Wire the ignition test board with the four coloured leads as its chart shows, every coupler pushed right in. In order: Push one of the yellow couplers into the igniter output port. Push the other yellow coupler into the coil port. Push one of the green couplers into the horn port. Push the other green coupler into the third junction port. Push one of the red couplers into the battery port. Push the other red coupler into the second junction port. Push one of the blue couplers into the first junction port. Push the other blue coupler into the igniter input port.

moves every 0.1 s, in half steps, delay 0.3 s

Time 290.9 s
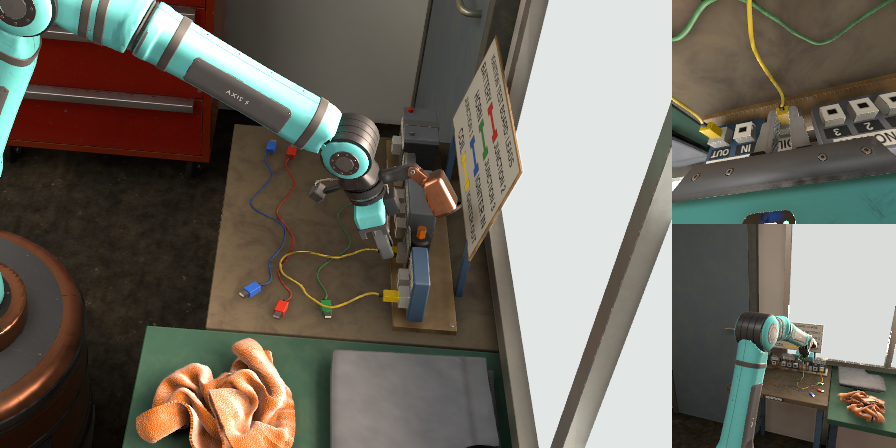C539 R552812617538592500501500600015

hold
hold
hold
R498496500
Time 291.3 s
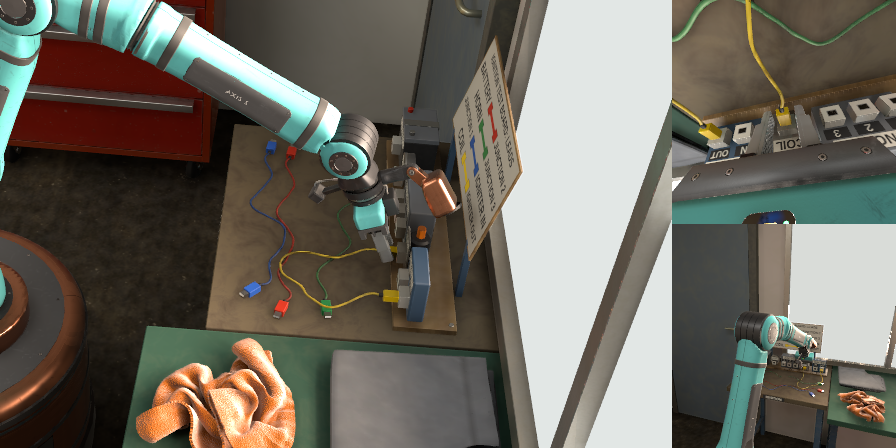C539 R552812617539592500501500600030

hold
hold
R494486501500496500500
R491474504500488502500
R485458515500478502500
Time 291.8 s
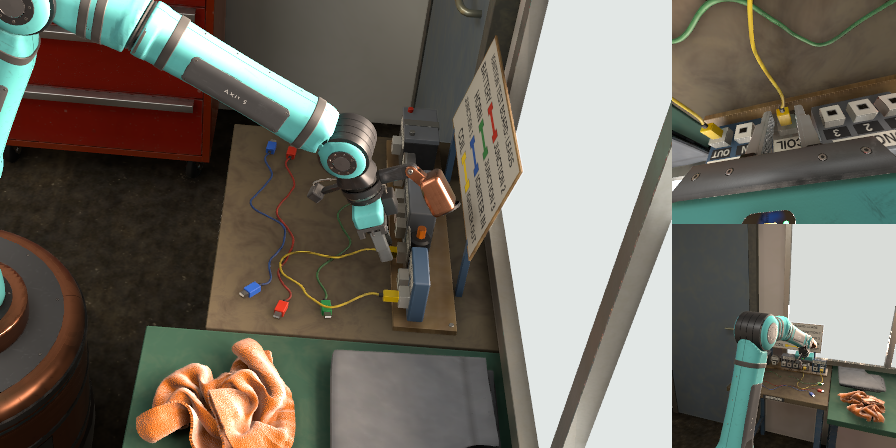C539 R551812617539592500501500600030

R480450531500466502500
R476456562498454502500
R474468589498442502500
R476482611499434504500
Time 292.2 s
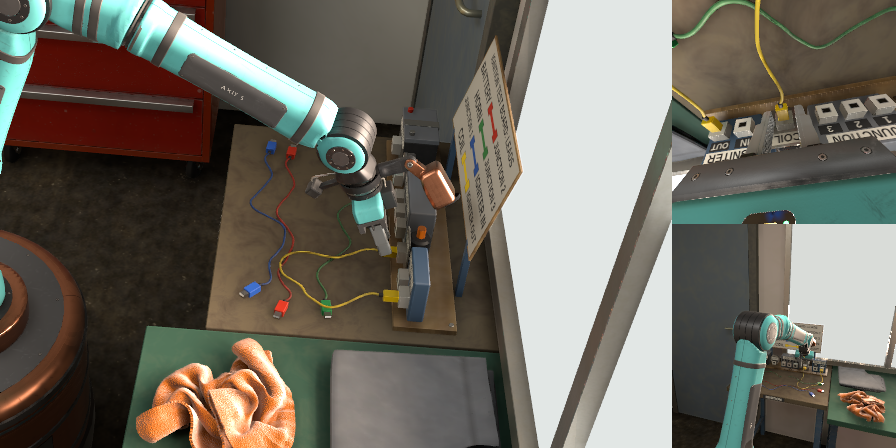C539 R550807619538593504491500600030

R478490619499432504500
R478496621499432504500
R478500623499432504500
R478500623499432504500
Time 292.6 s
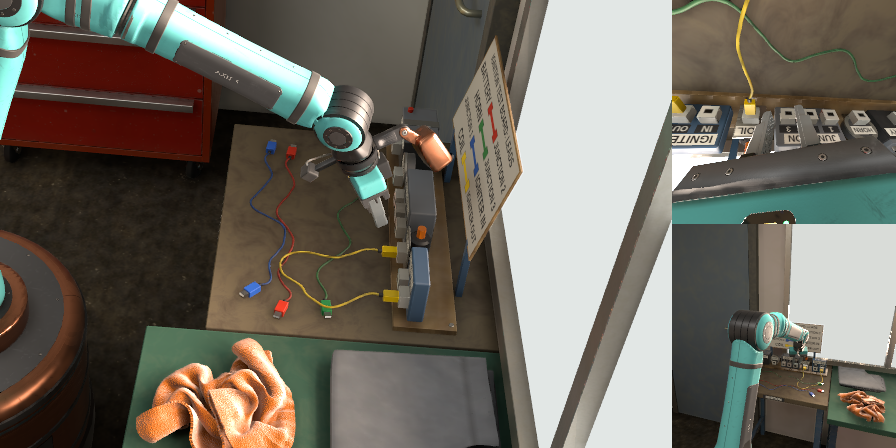C539 R546803634533593514458501591030

R478500623499430504500
R480500623498430502500
R480500623498430502500
R480500623498432502500
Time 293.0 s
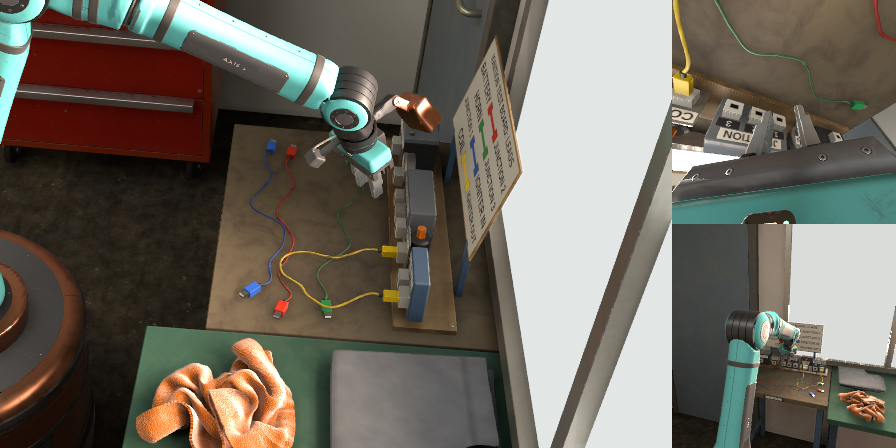C539 R543803654523594524427501569030

R478502623498432502500
R480508621496432503500
R479516617496432501500
R483534597496432501500
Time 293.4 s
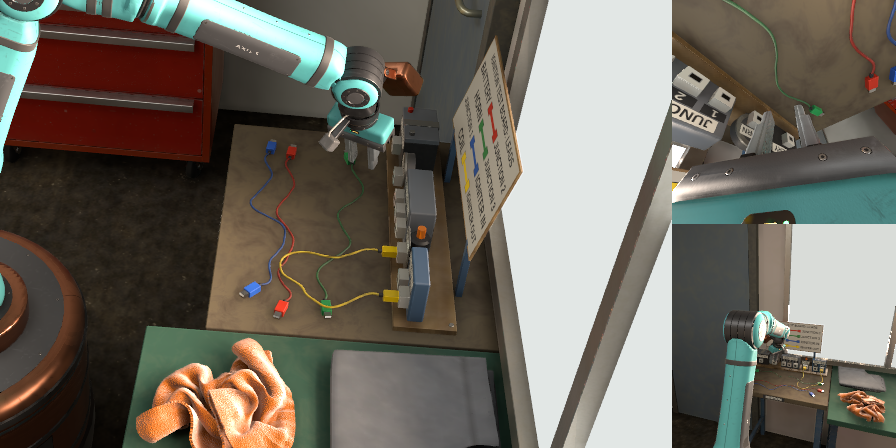C539 R540804674512595529407501536030

R487548574498432500500
R491552545498440500500
R495546524498450500500
R496532509498464500500
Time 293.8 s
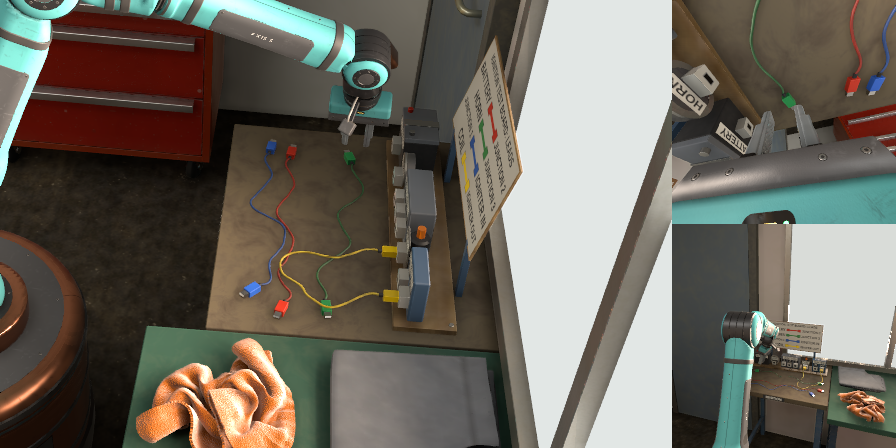C539 R537808690500596528400501498030

R496520503500474500500
R498510500
hold
hold
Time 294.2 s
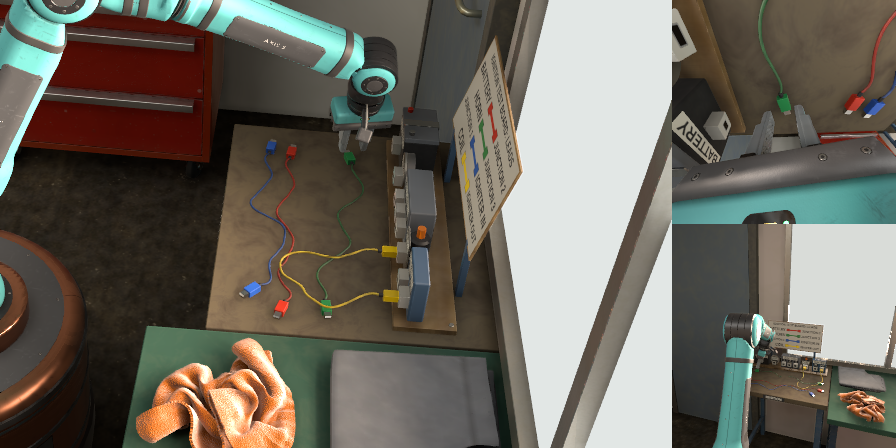C539 R537815694493596527404500473030

hold
hold
hold
hold
R499496496
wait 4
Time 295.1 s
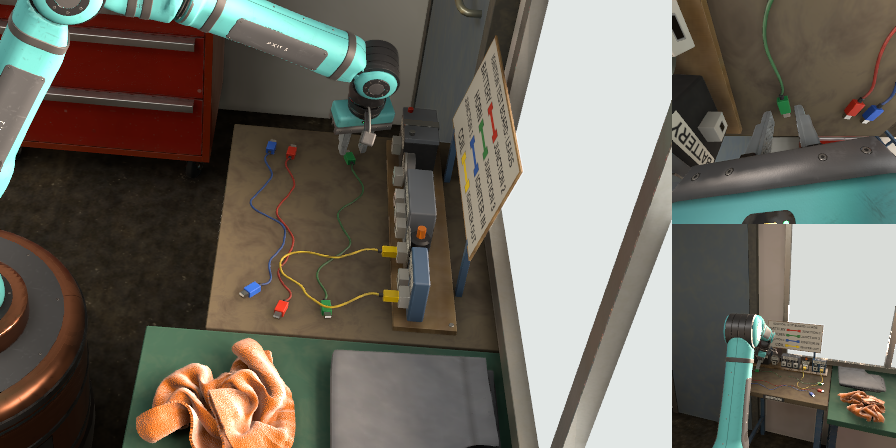C539 R537816694492596527404500471030

R498510498498500500500
R498520498
R498528498
R498526498
R498518498
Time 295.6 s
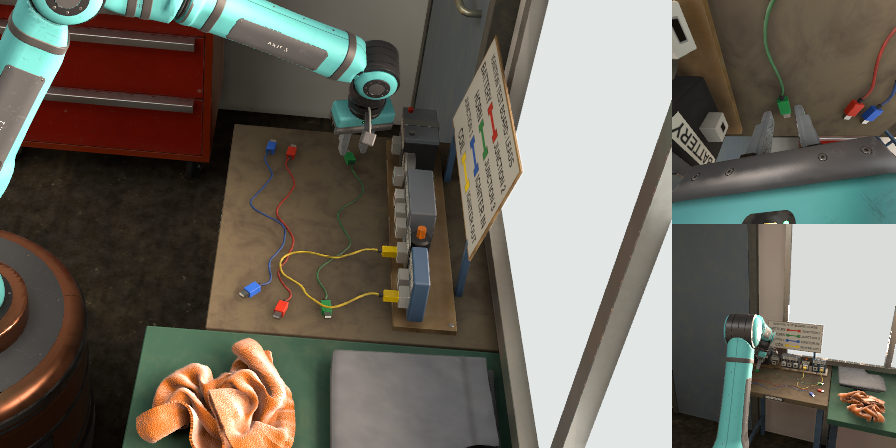C539 R537816693492596526404500471030

R498512498
hold
hold
hold
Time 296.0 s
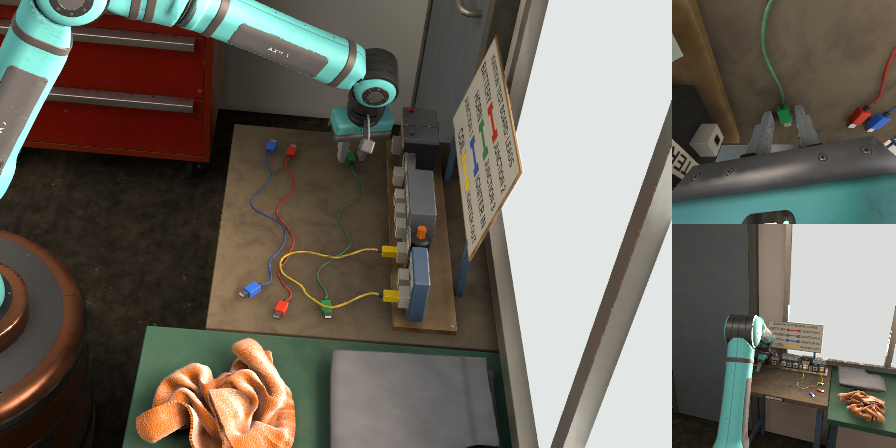C539 R537821693492596526404500471030

R500496498500500500470
hold
hold
R498498500
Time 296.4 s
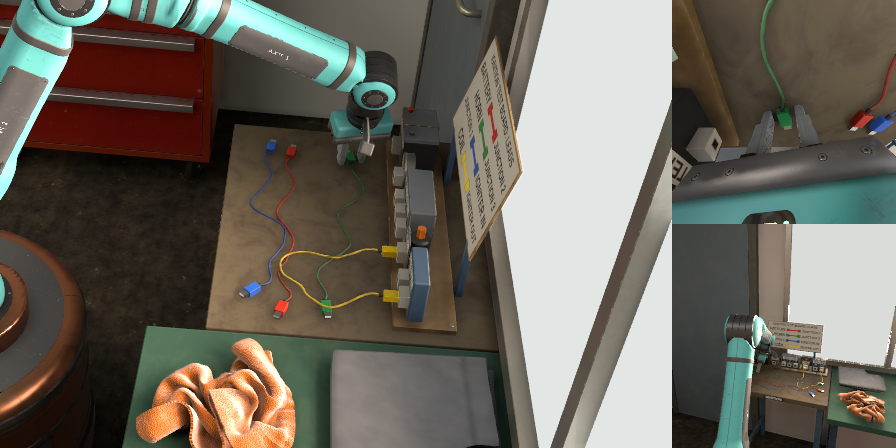C539 R537821693492596526404500471030

hold
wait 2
R498486498502508500500
R499474496502516500500
R500464492500530500500
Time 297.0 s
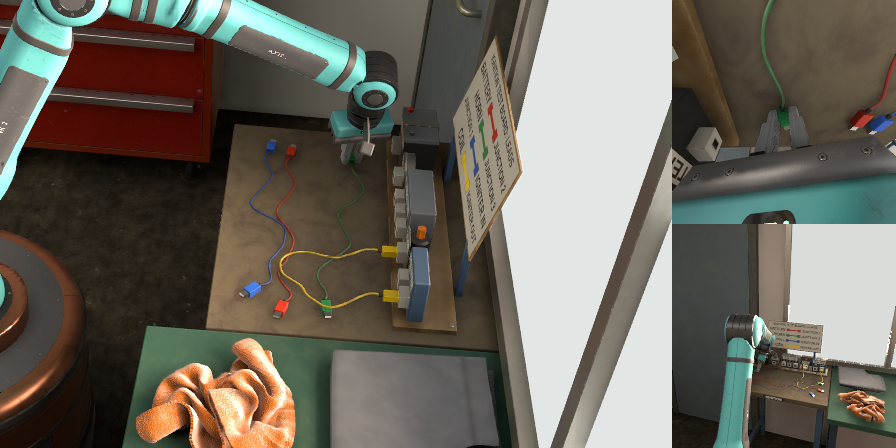C539 R537821693492596526404500471015

R501460487500542500500
R503464483500556500500
R503470477500568500500
R506476470500576498500
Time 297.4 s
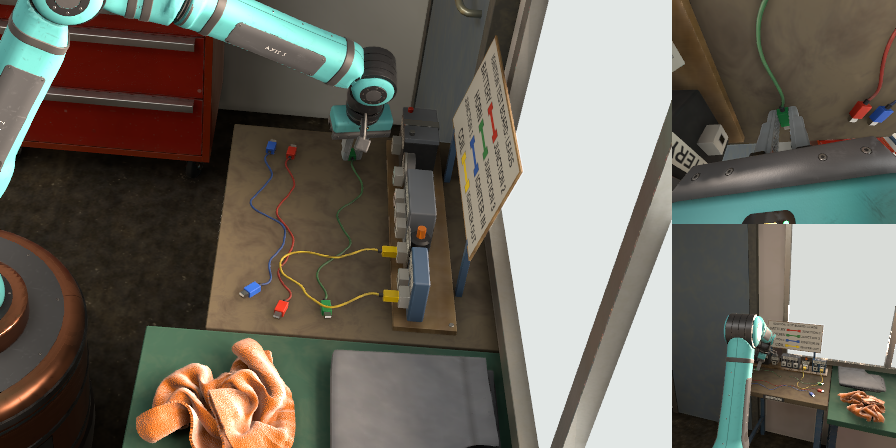C539 R537817692495596527401500484015

R507480466500578498500
R509484463500578498500
R508490462502578498500
R508492462502578498500
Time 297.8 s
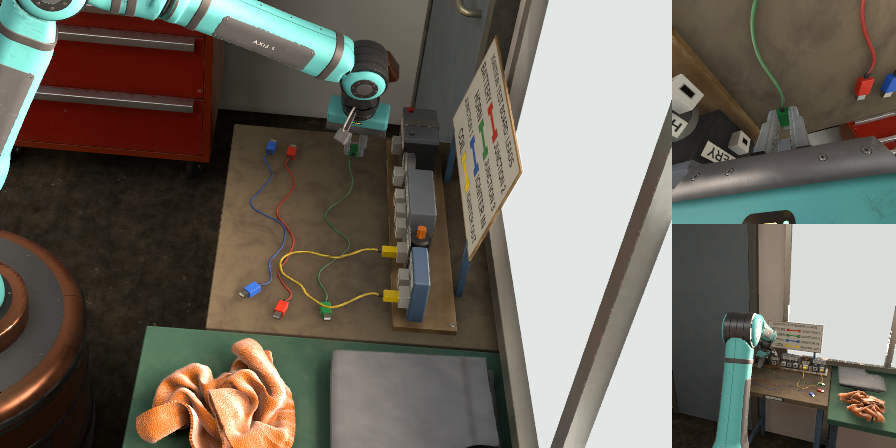C539 R538813688506596526403500524015

R508496462500580498500
R509496463500580500500
R511496463500580500500
R511496463500578500500
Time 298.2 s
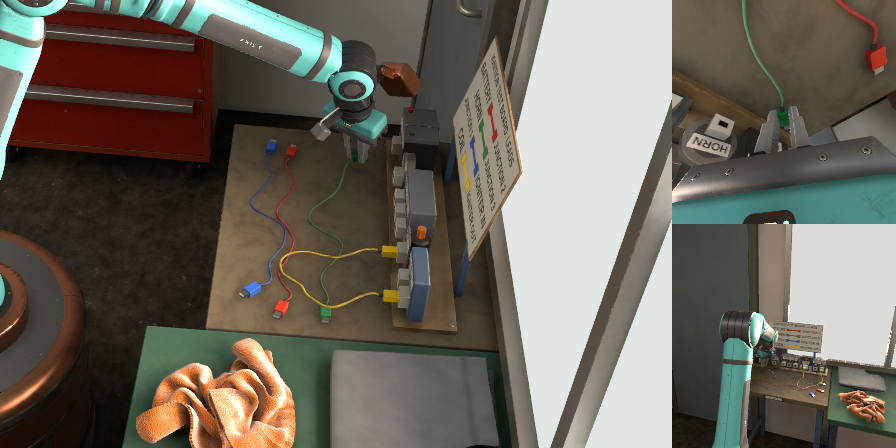C539 R540812682518596522423500564015

R513498463500578498500
R513498465500574498500
R518498468498570498500
R521498471498560500500
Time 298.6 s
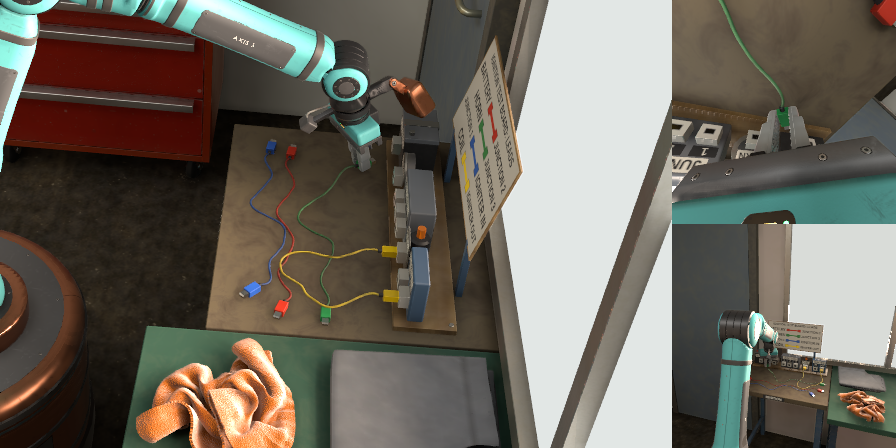C539 R542812676525596512458499591015

R524498479498548500500
R521498485500532500500
R517496492500520498500
hold
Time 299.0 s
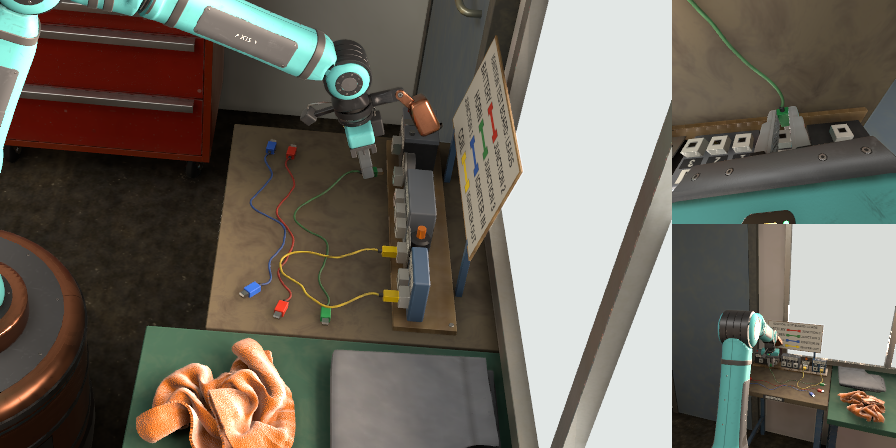C539 R545812671528596502493500600015

hold
hold
hold
R504496499
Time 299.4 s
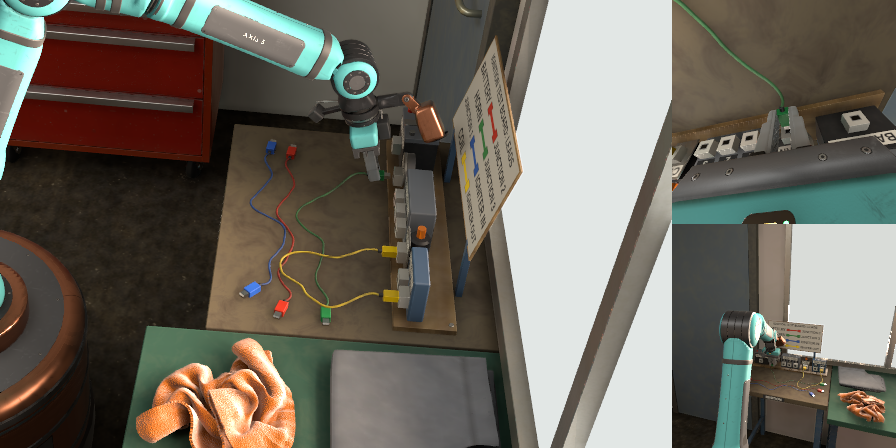C539 R548812671529596499502500600015

R508496498
R510496500500500502500
R510498500
R512498500
R512498500
R510498498
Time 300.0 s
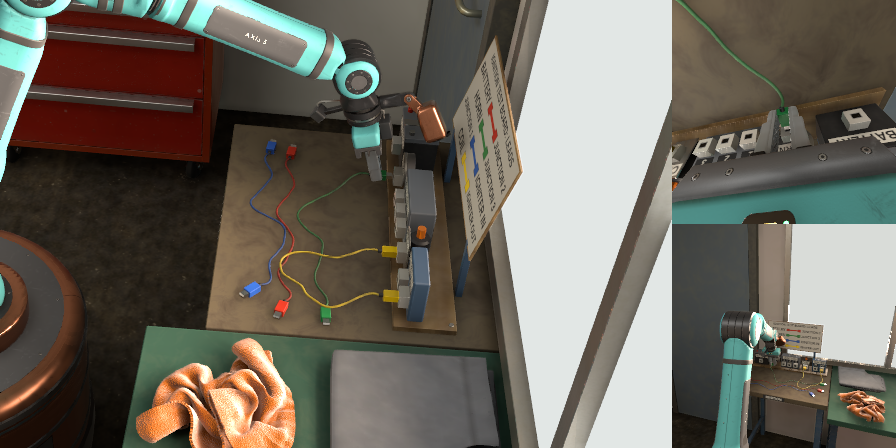C539 R549812671528596499502500600015

hold
hold
hold
R510498498499500496500
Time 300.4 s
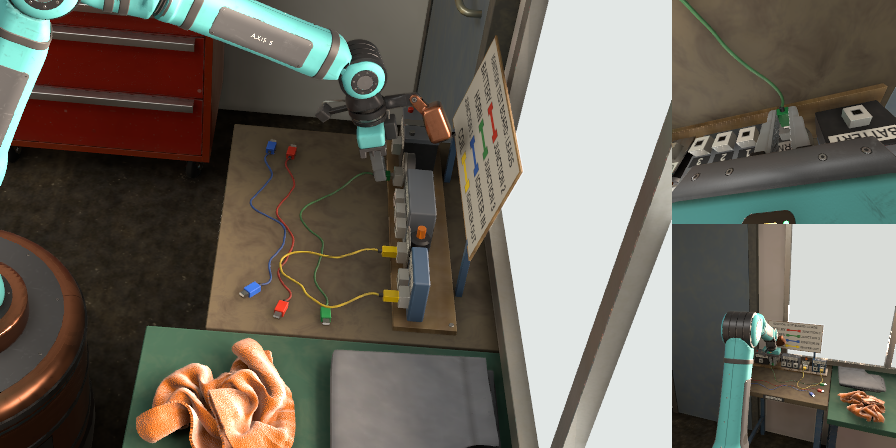C539 R550812671527596499502500600015

R518498498501500494500
R524498499
R524498499500500492500
R520498498
R522498499
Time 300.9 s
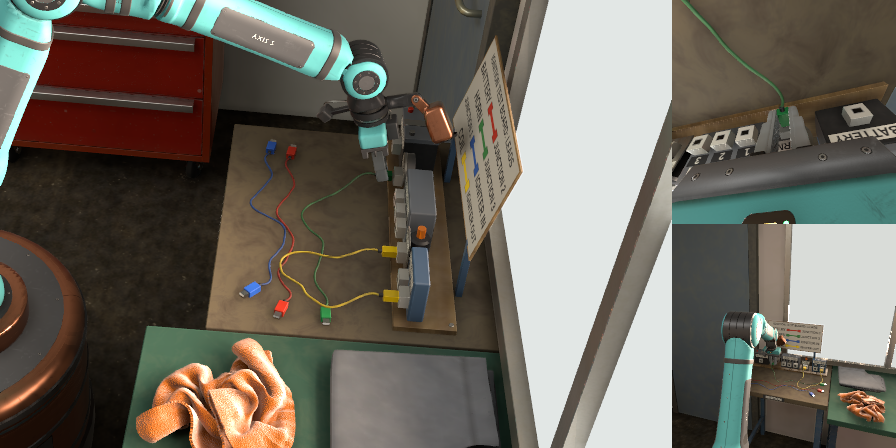C539 R552812671528596500501500600015

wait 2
R508498498501500494500
R496498499499500496500
R494498499500500498500
R494498499500500498515
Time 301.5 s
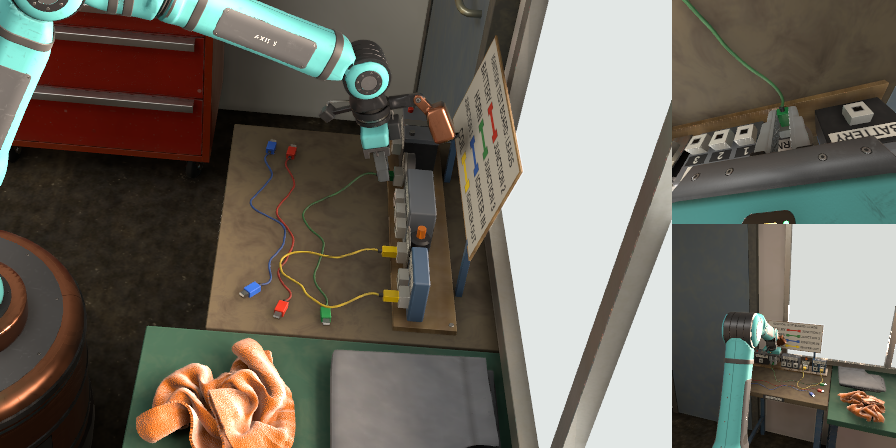C539 R552812671527596500502500600015

hold
hold
R496494499
hold
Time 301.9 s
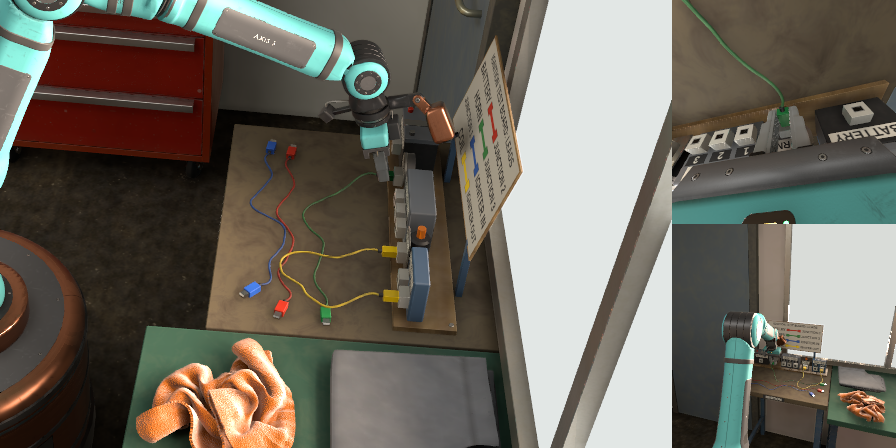C539 R552812671528596500502500600030

hold
hold
R496486499500506500500
R491474496500512500500
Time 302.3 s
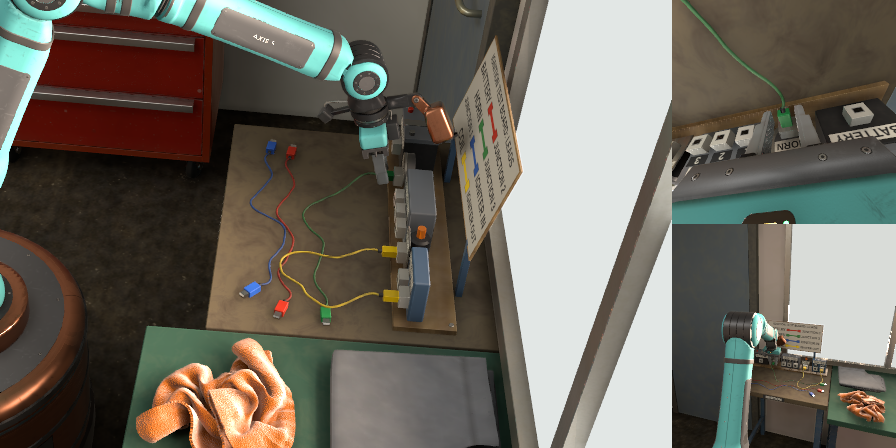C539 R551812671528596499502500600030

R483458485500524500500
R475450470500534500500
R469454441500540500500
R468464413500544500500
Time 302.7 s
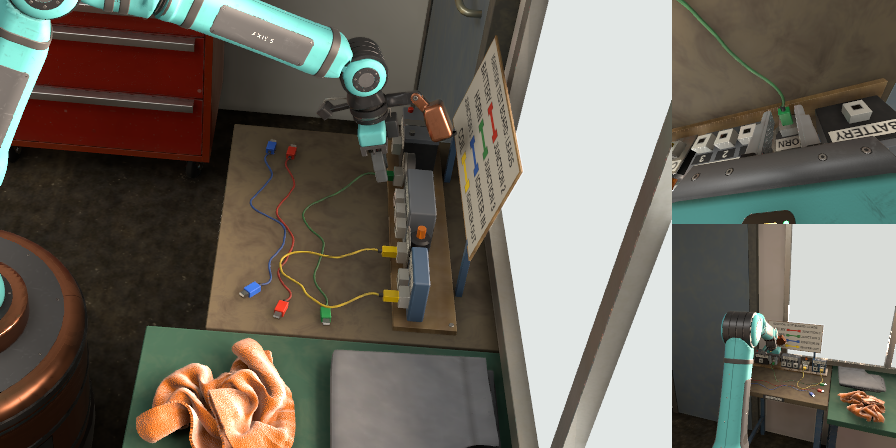C539 R550809670528596498507500600030

R465480389500544500500
R464490377500546500500
R465498372500546500500
R465498368498546500500
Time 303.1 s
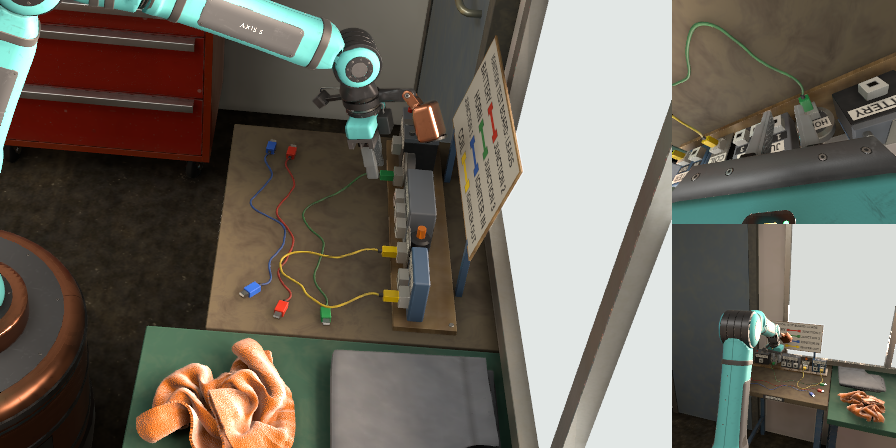C539 R545803658527596492530500595030

R465498368498546500500
R465500368498544500500
R465500370498544500500
R465500370500546500500
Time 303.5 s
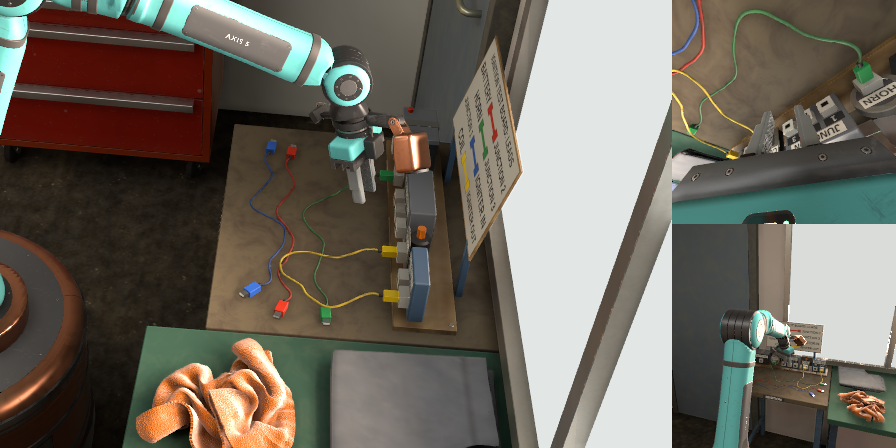C539 R540803638524596486554499584030

R465500370500546500500
R465500368498546500500
R465500370498546502500
R465500370498546502500
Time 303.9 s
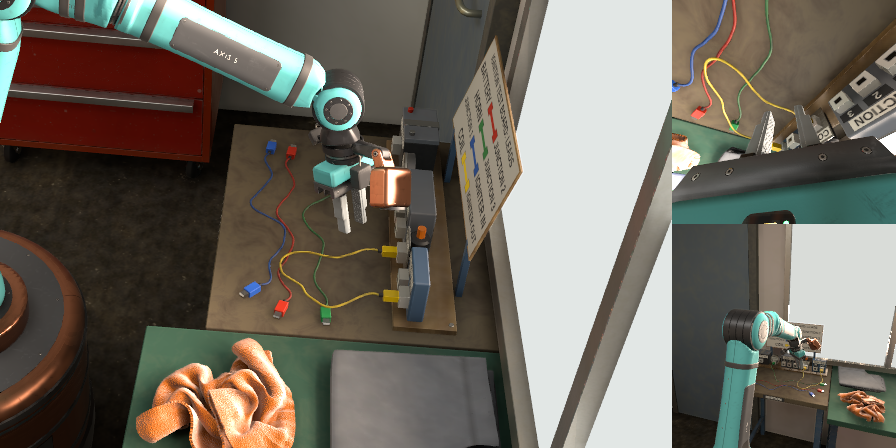C539 R534803617519596480574499568030

R467506372498546500500
R469516378498544500500
R473532399498544500500
R479546427500544500500
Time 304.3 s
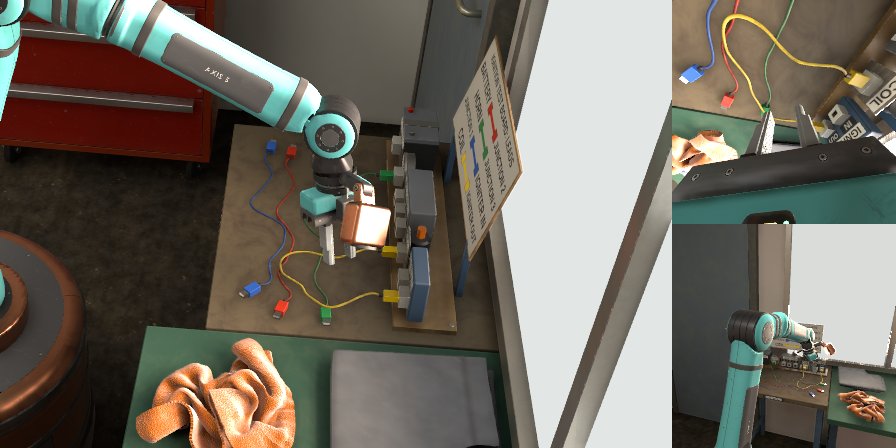C539 R529804595513596476589500547030

R487552456498544500500
R494546479498542500500
R496534493498534500500
R498522498500524500500
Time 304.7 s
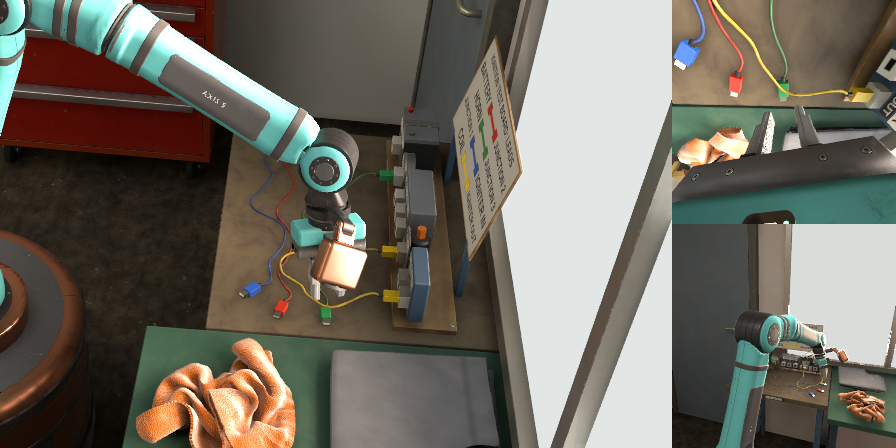C539 R525810581507596474597499523030

R498510500500514500500
hold
hold
hold
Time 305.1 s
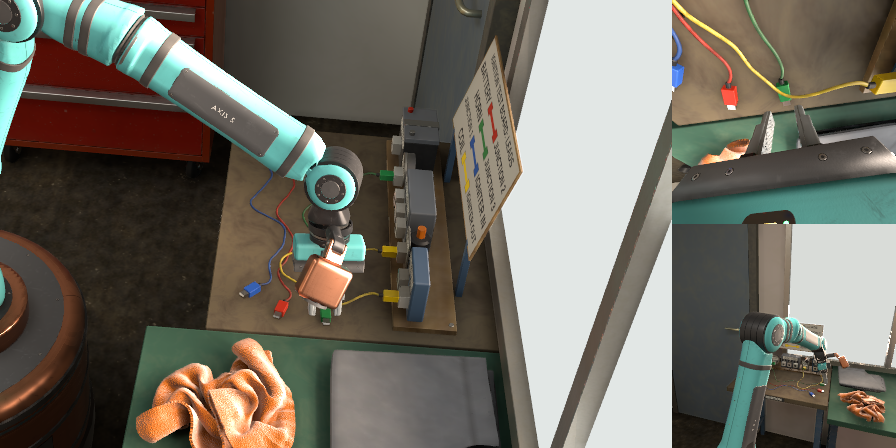C539 R525815580502596473600500507030

hold
hold
hold
R499496504
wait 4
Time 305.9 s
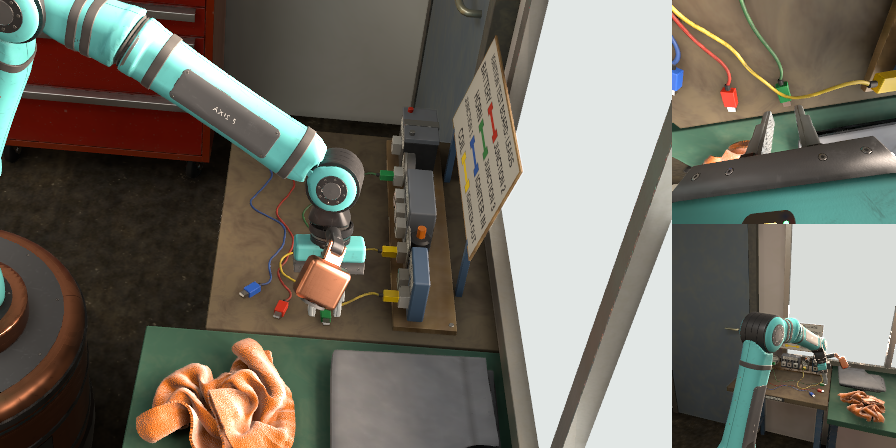C539 R525816580502596473600500506030

R501512504500498500500
R506524507
R505530515
R503526522
R497516527
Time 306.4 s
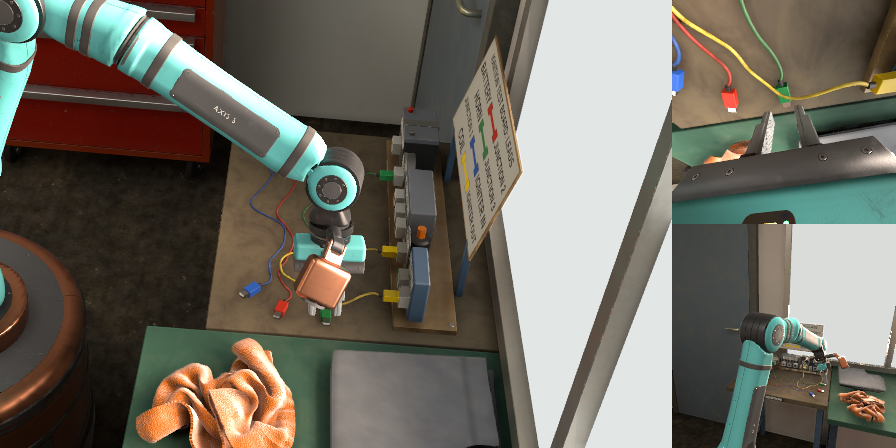C539 R525816581502596473600500506030

R495508527
R496502521
R497500513
R499500506
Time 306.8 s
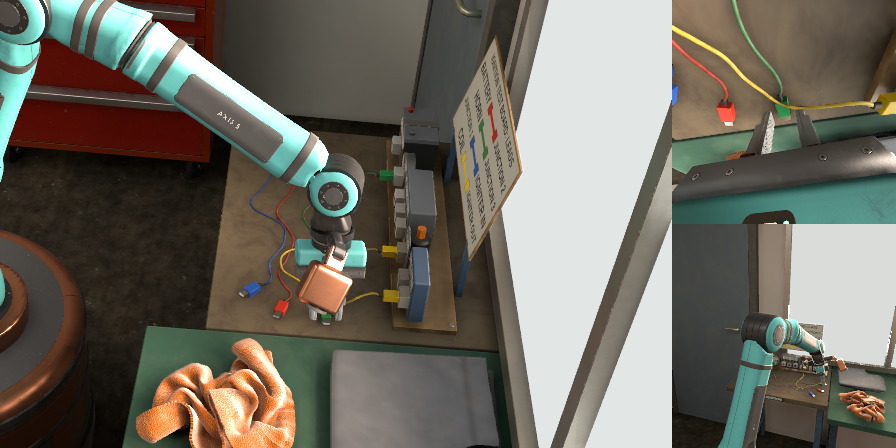C539 R526821584502596473600500507030

hold
R498498502500500500470
hold
hold
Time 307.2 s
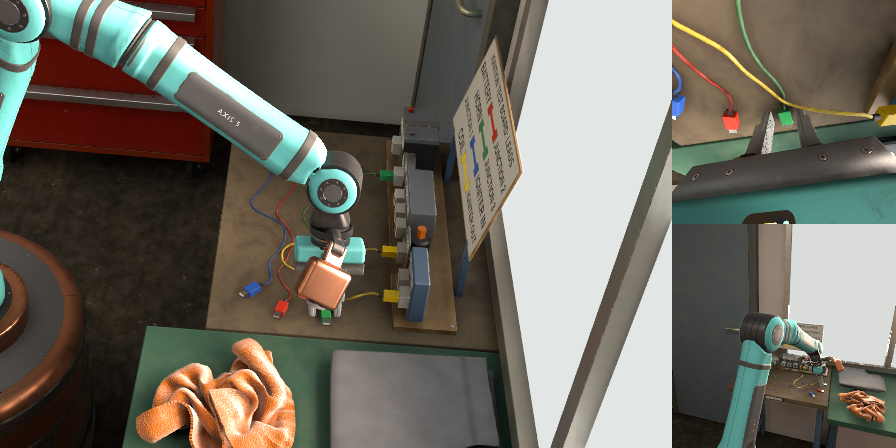C539 R526821586502596473600500507030

hold
hold
hold
R492488502500492500500
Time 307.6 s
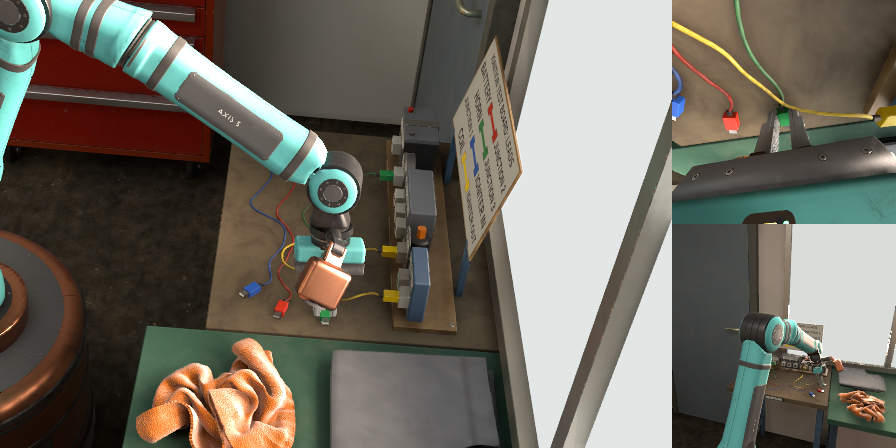C539 R526821586502596473600500507015

R482480502500482500500
R462474502500474500500
R439474500500468500500
R415480501500464500500
R394484502500462500500
R378480505500462500500
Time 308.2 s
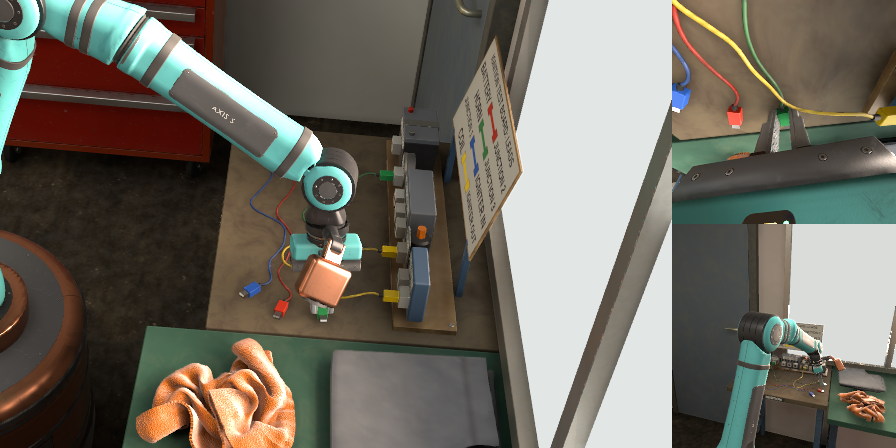C539 R522819586504596473599500516015

R378468511500462500500
R402440522500462500500
R439412533500462500500
R485392548500462500500
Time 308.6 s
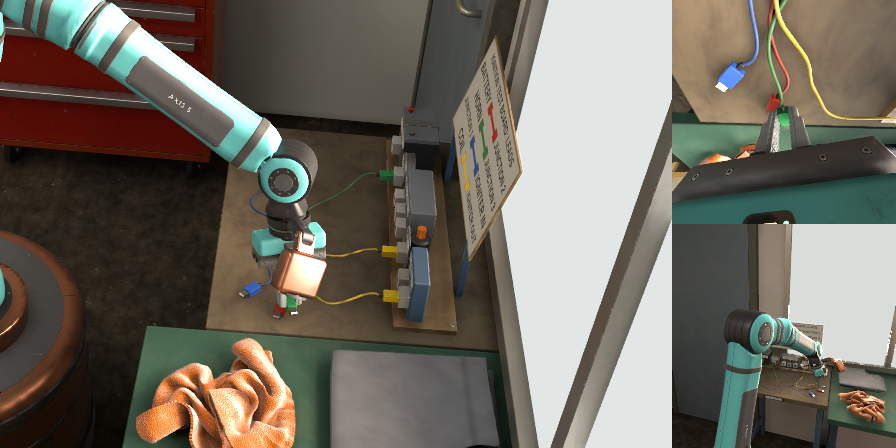C539 R506816586510596475593500537015

R522390557500462500500
R553406569500464500500
R573430577500464500500
R589458586500462500500
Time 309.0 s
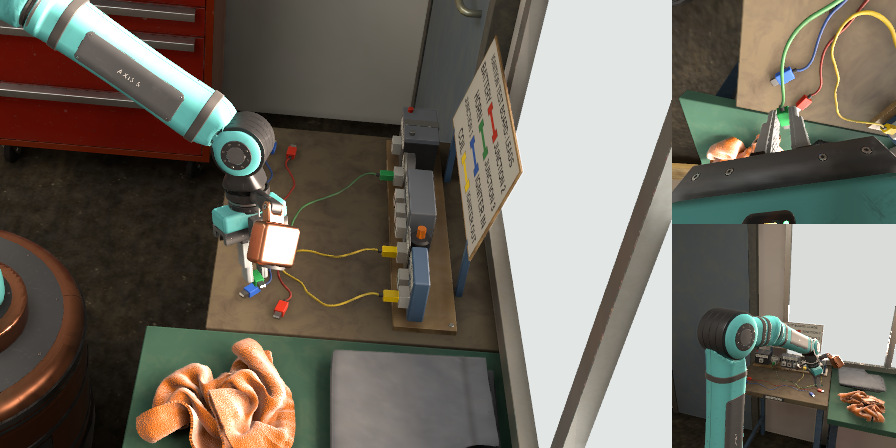C539 R497803592515596477583500556015

R596480588500462500500
R601492591502462498500
R601500591502462498500
R601502591502462498500
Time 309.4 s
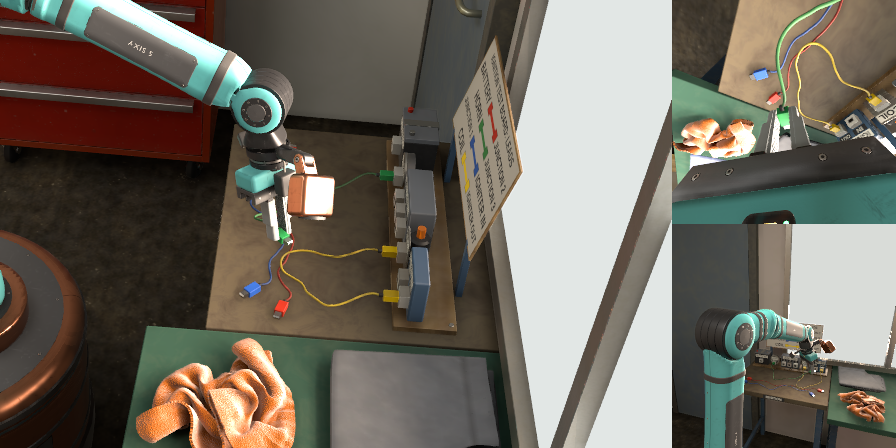C539 R509792604519596480569501572015

R601504591502462498500
R602512589502462498500
R597524584502462498500
R579554567502462500500
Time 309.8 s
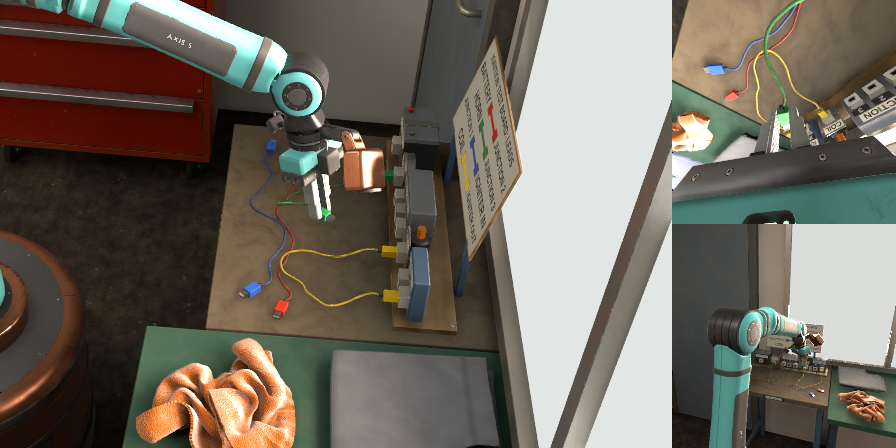C539 R525792619523596485552501585015

R559578547500462500500
R538588525500462498500
R525580511502462498500
R519560502502462498500
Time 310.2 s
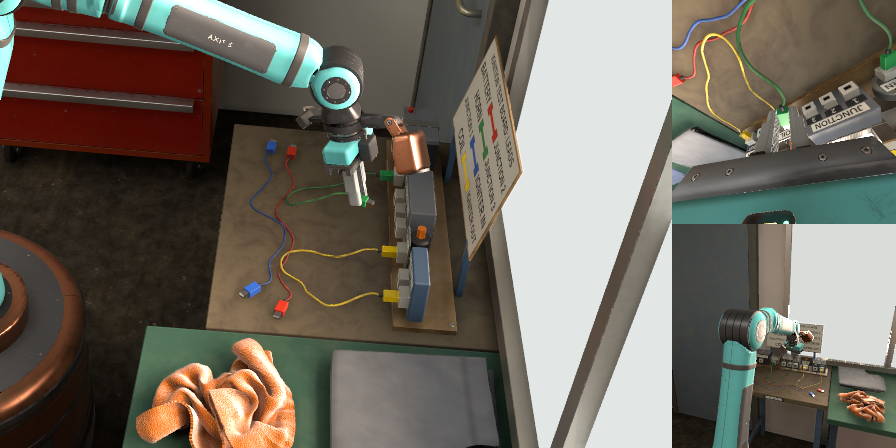C539 R540797631526596491533500595015

R518540500502464500500
R518520500500472500500
R514508499500482500500
hold
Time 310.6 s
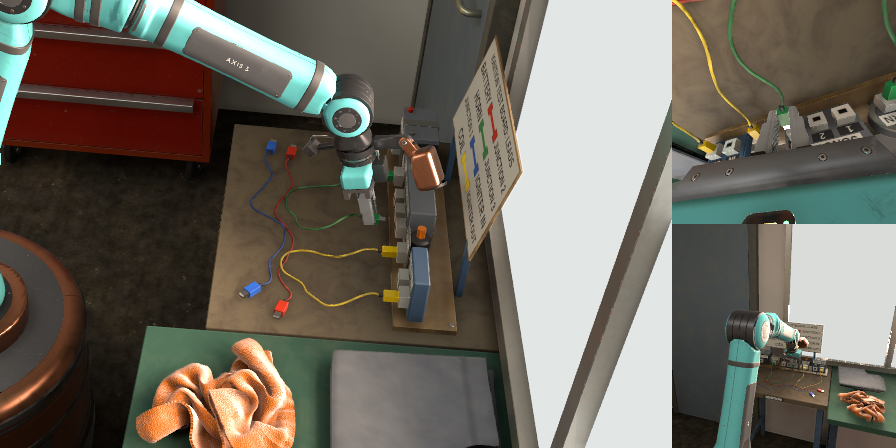C539 R545810634528596497511500599015

hold
hold
hold
hold
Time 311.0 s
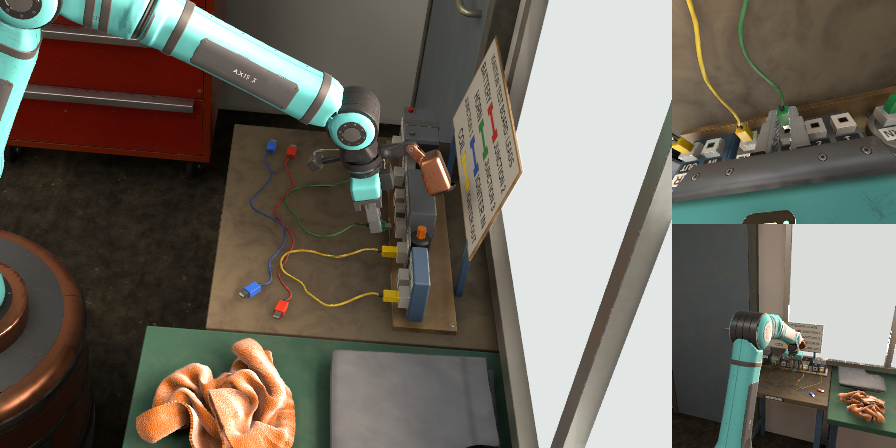C539 R548812634528596500501500600015

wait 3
R502498500
R508498498
R510498500
R512498500
R512496500
R512496500
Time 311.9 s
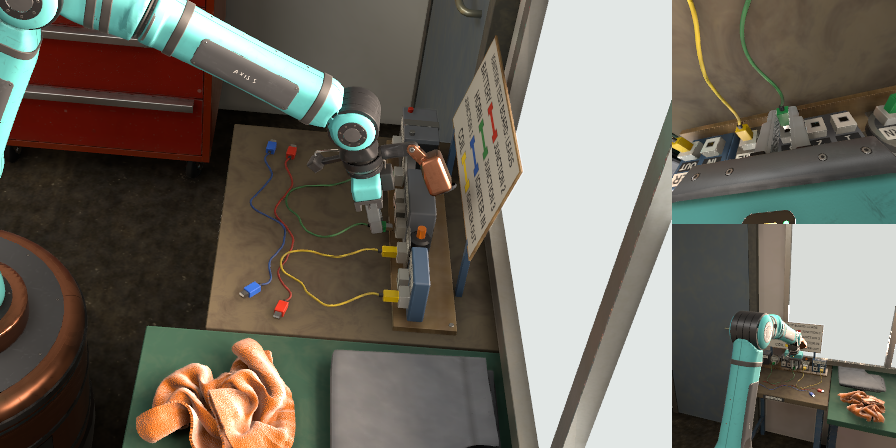C539 R548812633528596500501500600015

R510498500
hold
hold
hold
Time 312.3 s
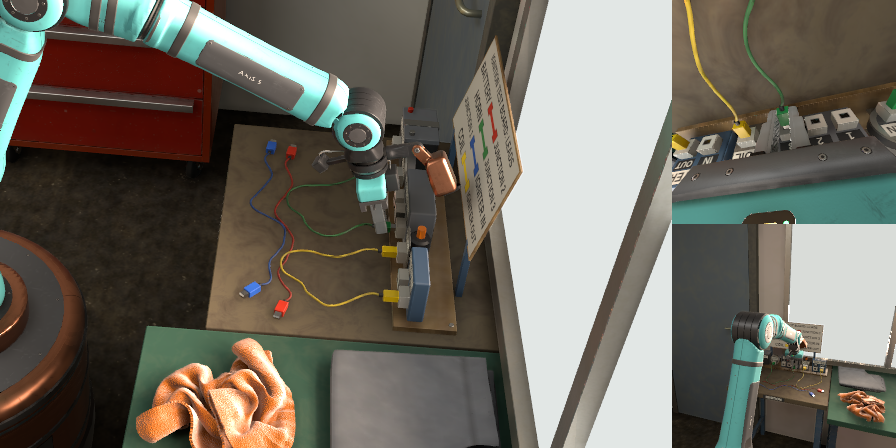C539 R550812633527596500501500600015

R510498500499500496500
R518498500499500494500
R522498499
R522498499501500494500
R518498500501500494500
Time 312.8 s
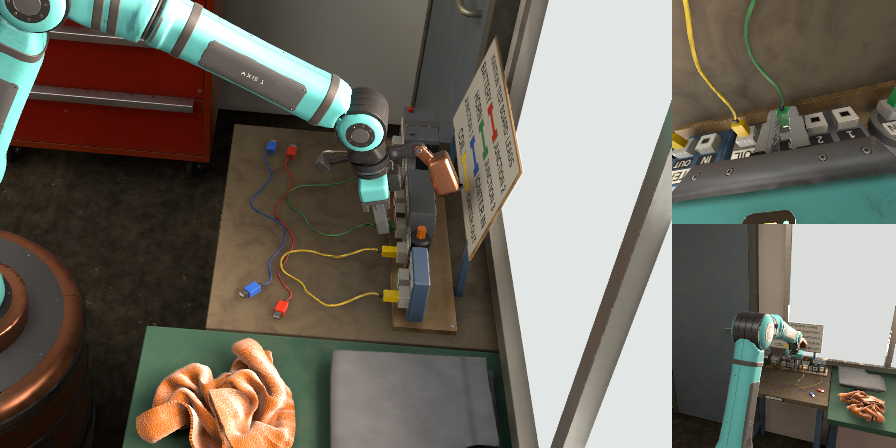C539 R551812633528596500501500600015

R520498500
hold
hold
R506498499499500494500
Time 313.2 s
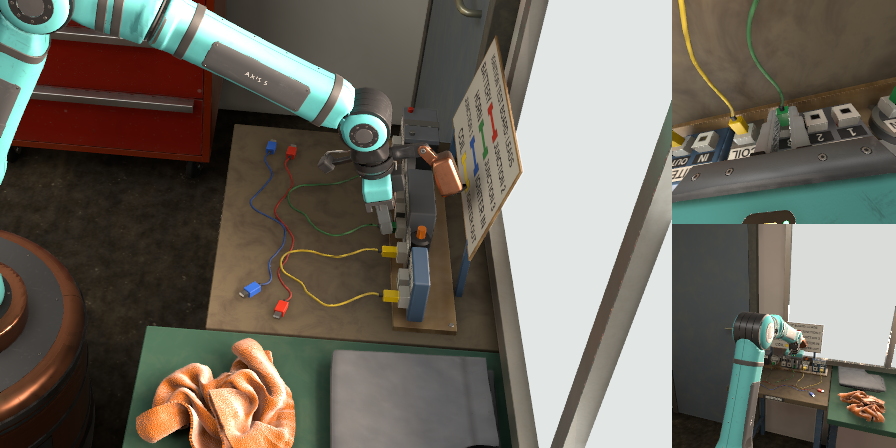C539 R552812633527596500501500600015

R494498499500500498500
R492498500
R492498500500500498515
hold
hold
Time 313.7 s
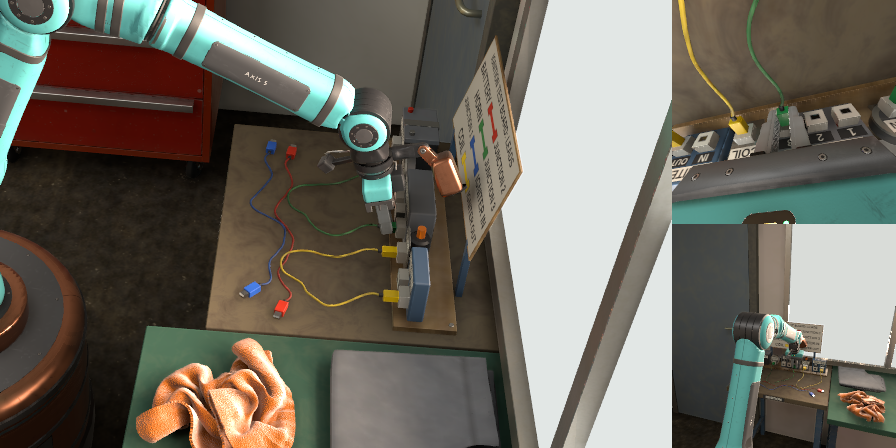C539 R552812633528596500501500600015

hold
hold
hold
R496486501500496500500
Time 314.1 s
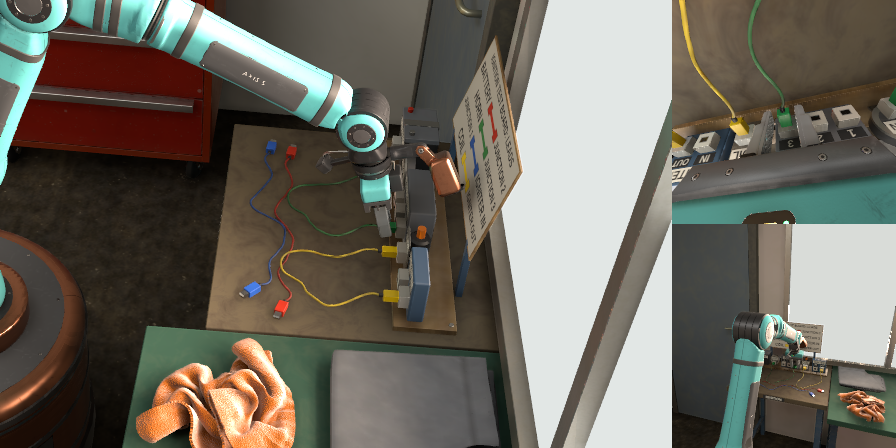C539 R551812633528596500501500600030

R490474502500488500500
R480458510500476500500
R468450523500466500500
R453454549500458500500
R440464574500452500500
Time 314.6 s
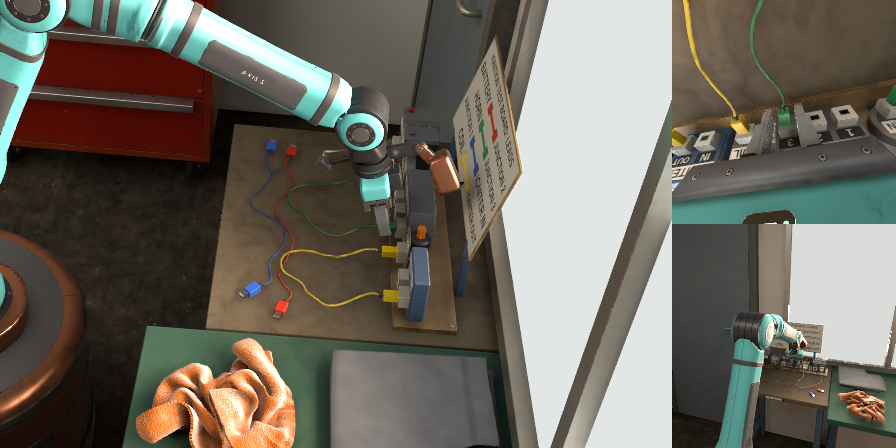C539 R551810633528596501497500600030

R428480597500448500500
R424490608500446500500
R419496613500444502500
R420498615502444502500
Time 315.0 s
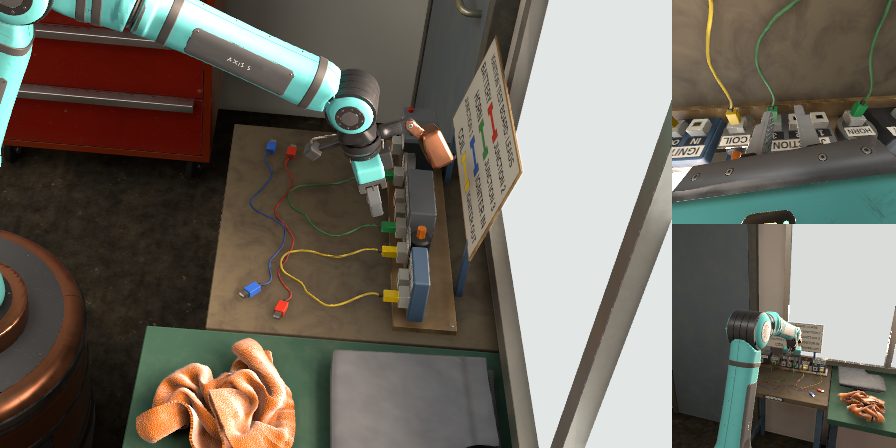C539 R543804641527596507474500597030

R420500617502444502500
R420500617502446500500
R420500617500446500500
R420500615500446500500
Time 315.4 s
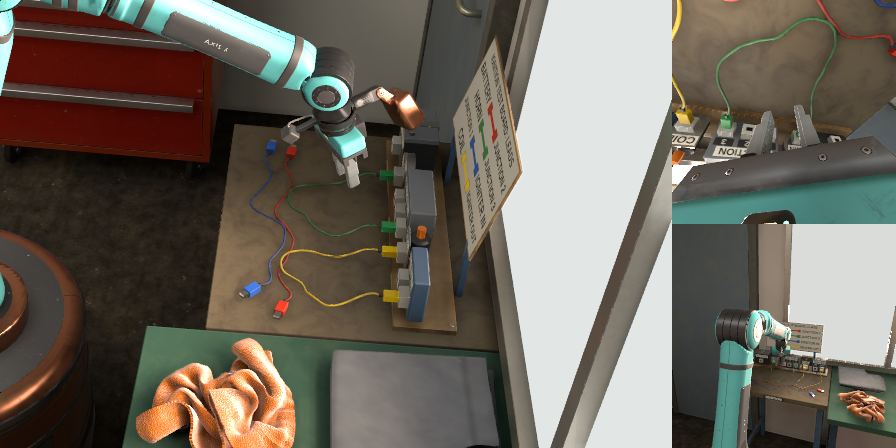C539 R531803660523596515445500584030

R421508612500446502500
R426518605502444502500
R440534586502444502500
R454548565502446502500
